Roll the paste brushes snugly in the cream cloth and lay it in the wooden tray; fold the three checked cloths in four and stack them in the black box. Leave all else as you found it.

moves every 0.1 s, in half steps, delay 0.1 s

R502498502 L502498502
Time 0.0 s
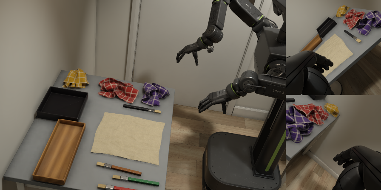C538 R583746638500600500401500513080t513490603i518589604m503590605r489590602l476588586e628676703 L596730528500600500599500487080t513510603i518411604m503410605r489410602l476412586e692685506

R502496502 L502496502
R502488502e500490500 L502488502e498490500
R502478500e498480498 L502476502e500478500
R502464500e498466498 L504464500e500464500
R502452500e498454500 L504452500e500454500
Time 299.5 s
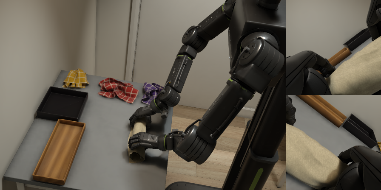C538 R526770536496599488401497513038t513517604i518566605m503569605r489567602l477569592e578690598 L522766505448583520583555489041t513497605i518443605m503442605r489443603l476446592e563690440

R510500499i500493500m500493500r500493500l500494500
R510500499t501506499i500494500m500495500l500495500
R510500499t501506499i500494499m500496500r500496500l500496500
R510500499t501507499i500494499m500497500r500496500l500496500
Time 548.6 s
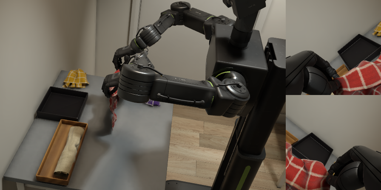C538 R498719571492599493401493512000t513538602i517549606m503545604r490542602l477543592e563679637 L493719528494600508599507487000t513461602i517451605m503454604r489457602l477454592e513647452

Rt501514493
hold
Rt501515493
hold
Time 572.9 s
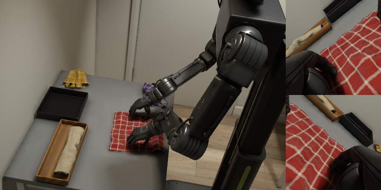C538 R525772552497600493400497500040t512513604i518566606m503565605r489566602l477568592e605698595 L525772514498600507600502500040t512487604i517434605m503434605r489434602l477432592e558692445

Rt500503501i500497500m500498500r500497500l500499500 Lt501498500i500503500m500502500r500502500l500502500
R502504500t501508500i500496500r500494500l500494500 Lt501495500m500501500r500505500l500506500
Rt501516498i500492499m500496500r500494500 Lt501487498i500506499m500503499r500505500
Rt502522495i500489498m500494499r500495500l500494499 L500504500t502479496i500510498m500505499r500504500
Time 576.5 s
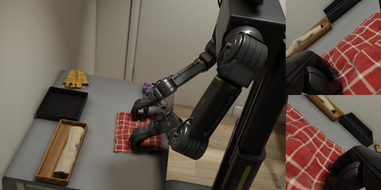C538 R525772552497600493400497500000t513537602i517549604m503550604r489547602l477549592e605698594 L525772514497600507600503500000t513463602i517452604m504450604r489453602l477451592e558693445

R504504500t501513494
Rr500499500 L502506498t501488495r500501500
hold
R502506500 Li499509497m500503499l499501500
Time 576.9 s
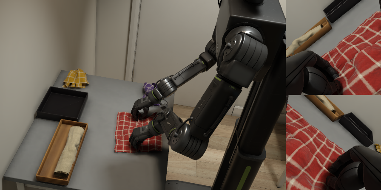C538 R525772552497600493400497500000t514537602i517549604m503549604r489546602l477548592e606698594 L525772514497600507600503500000t514462602i518452604m504451604r489454602l477452592e558693445

L502504498
Lr500501500
Lm500502500l500501500
hold
Li500510497
Lt502488494
Lt502487494m500502499r500501500
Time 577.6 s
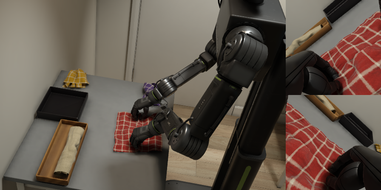C538 R525772552497600493400497500000t514537602i517549604m503549604r489546602l477548592e605698594 L525772514497600507600503500000t513462602i517451605m503453604r489455602l477453592e558693445

Li499510496l500501500
R502504500
R502500500 L502500498
R502494500 L502494498
R502486500 L502486496
R502478500 L502478498
R504470500m500495499l500499500 L502470498
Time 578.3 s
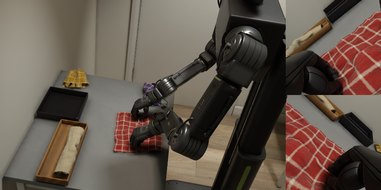C538 R525772552497600493400498500000t514537602i518549604m503549604r489546602l477548592e606698595 L525772514497600507600503500000t513462602i517452605m503453604r489456602l477454592e558692444

R504468502 L502468498
R502462502500502502500r500499500 L500462500500502502500
R500456502t501514494i500491497 L498456500
R498448502500504500500 L496448502500504500500
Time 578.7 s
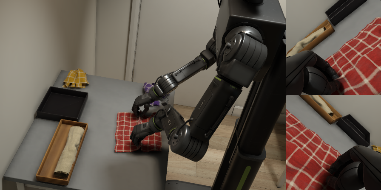C538 R525767552497600493400497501000t513536602i518549604m503549605r489546602l477547592e607697597 L525767514497600507600503500000t513462602i517452605m503453604r489456602l477454592e558691442

R496442504500504500500i499491497 L494442499500504500500e482484480
R496440504m501495498r500499500l500499500 L492440501e478482480
R493438505500504500500 L490438501500504502500
R491442505 L488442501
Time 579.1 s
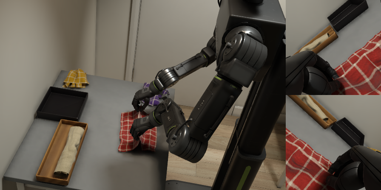C538 R524759553497600493400497502000t513537602i518548605m503549605r489545602l477547592e608696599 L524759514497600507600503498000t513462602i517452605m503453604r489456602l477454592e555689439

R489446505500504500500 L484444502500504502500
R485452507500504502500 L480452504500504500500
R479456508500504502500 L471458507500504500500
R469462511500504502500e473496509 L461462510500504502500
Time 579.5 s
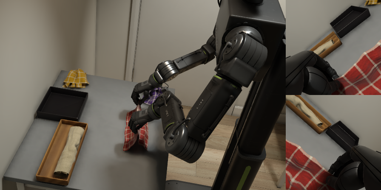C538 R523749554497600493400497505000t513537602i517548605m504549605r489544602l476546592e607695601 L521749514497600507600504496000t513462602i517452605m503453604r489456602l477454592e553687437

R458464516500504502500 L450464513500504502500
R450468517500504502500 L442468518500506502500e463482512
R444472519500506502500 L436472520e460482514
R444478519 L436478520502504502500e462484518
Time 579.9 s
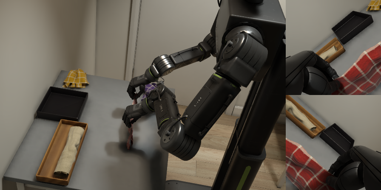C538 R517744556495600493400496507000t513537602i517548605m504549605r489544602l476546592e603695602 L514744516496600507600504493000t513462602i517452605m503453604r489456602l477454592e548685438

R446484519500506502500 L438482518502504502500
R450488517 L444488517502504502500
R452494515 L448492517500504502500
R456498514500502502500 L450498515500504502500
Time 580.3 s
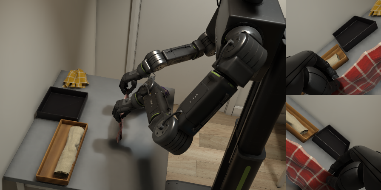C538 R507741559495600493401495510000t513537602i517548605m504549605r489544602l476546592e596695602 L504741519496600507599505491000t513462602i517452605m503453604r489456602l477454592e543682440

R456500514502502502500 L452500513
R458500514502504502500 L454502514
R458502514 L454502514502502502500
R459504512500504502500 L456504514500502502500
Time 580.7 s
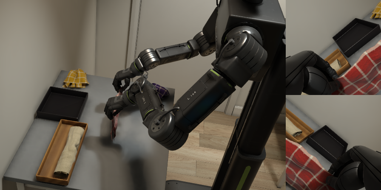C538 R500741561494600494401495511000t513537602i517548605m504549605r489544602l476546592e591695601 L496741522495600507599506489000t513462602i517452605m503453604r489456602l477454592e540681444

R461506512 L456506514500504502500
R461508512500502502500 L459508512e480490524
R465510511500502502500 L461510510
R473508507 L473508507502502502500
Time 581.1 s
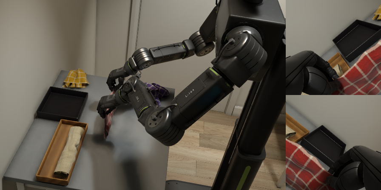C538 R494742563493600494401494513000t513537602i517548605m504549605r489544602l476546592e586695600 L489742524495600507599506488000t513462602i517452605m503453604r489456602l477454592e537681447

hold
hold
L502498500
hold
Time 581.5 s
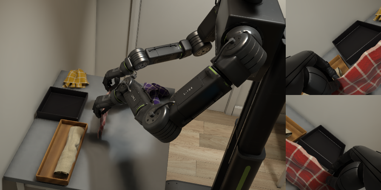C538 R490743564493600494401494513000t513537602i517548605m504549605r489544602l476546592e584695599 L485743525494600508599507487000t513462602i517452605m503453604r489456602l477454592e536680449

hold
hold
hold
hold
